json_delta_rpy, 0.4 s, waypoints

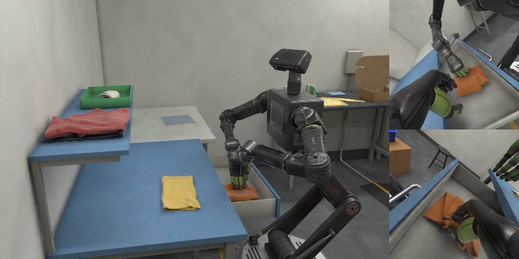R 261 -25 723, -6 3 -100, 1 100 3, 10, tips 15 37 122, 20 61 125, 4 62 125, -13 61 122, -28 62 109. L 303 150 865, 0 -9 -100, 0 100 -9, 41, tips 15 -19 124, 21 -75 126, 4 -75 126, -13 -76 121, -27 -77 110. Base. Camera 725 1529 1574, -13 -94 -31, -99 15 -1

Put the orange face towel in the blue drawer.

{"right": {"position": {"x": 0.2, "y": 2.4, "z": 3.2}, "rotation": {"roll": -1.8, "pitch": -0.3, "yaw": 0.0}, "grip": 0.00, "thumb": {"thumb_x": 2.0, "thumb_y": 10.0, "thumb_z": -3.0}, "index": {"index_x": -0.3, "index_y": -6.0, "index_z": -1.3}, "middle": {"middle_x": 0.0, "middle_y": -3.4, "middle_z": -1.0}, "ring": {"ring_x": 0.0, "ring_y": -3.4, "ring_z": -1.0}, "little": {"little_x": 0.1, "little_y": -2.4, "little_z": 0.0}}, "left": {"position": {"x": 0.1, "y": -0.2, "z": 0.1}, "thumb": {"thumb_x": 0.1, "thumb_y": 0.3, "thumb_z": 0.0}, "index": {"index_x": 0.0, "index_y": -0.1, "index_z": 0.0}, "middle": {"middle_x": 0.0, "middle_y": -0.1, "middle_z": 0.0}, "ring": {"ring_x": 0.0, "ring_y": -0.1, "ring_z": 0.0}, "little": {"little_x": 0.0, "little_y": -0.2, "little_z": 0.0}}, "base": {"forward": 0.6, "left": 0.0, "turn_left": 0.0}}
